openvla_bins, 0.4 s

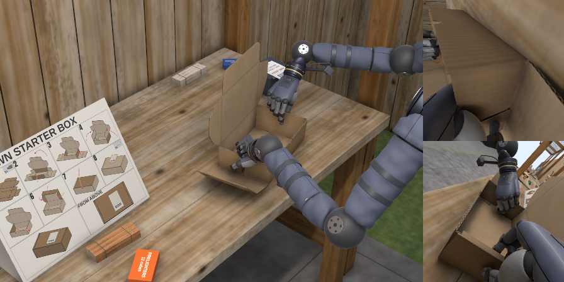R 218 -63 2044, -12 89 44, -52 32 -79, 5, tips 15 30 124, 17 52 123, 6 48 63, -10 42 57, -22 42 51. L 63 69 1905, -73 37 58, -47 35 -81, 0, tips 18 -35 107, 20 -49 107, 6 -46 63, -10 -43 56, -22 -42 51. Base. Camera 1180, 1 -82 -58

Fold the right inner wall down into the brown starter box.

128 133 133 151 137 117 0 128 128 128 128 128 128 128 127 127 128 129 127 128 128 128 128 128 128 128 128 128 1 128 128 128 128 128 128 128 128 128 128 128 128 128 128 128 128 128 128
